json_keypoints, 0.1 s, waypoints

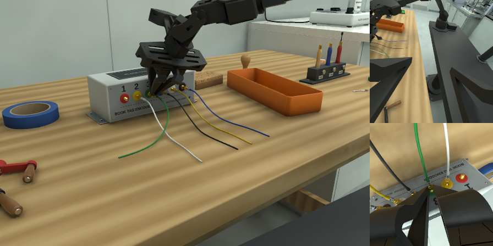R 616 -64 65, 56 24 -80, -13 97 20, 7. L 298 220 276, -20 -84 -50, -97 25 -3, 66. Camera -16 230 264, 80 -47 -37, -51 -86 -1
{"right": {"points": [549.6, -92.8, 160.2, 618.1, -77.0, 62.0, 614.5, -50.6, 67.5]}, "left": {"points": [321.4, 321.3, 336.4, 256.0, 230.7, 275.0, 339.3, 209.5, 277.8]}}

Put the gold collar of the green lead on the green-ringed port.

{"right": {"points": [557.8, -114.4, 156.6, 618.0, -75.4, 59.9, 616.3, -57.3, 68.2]}, "left": {"points": [321.5, 321.3, 336.5, 256.0, 230.8, 275.1, 339.3, 209.6, 277.7]}}
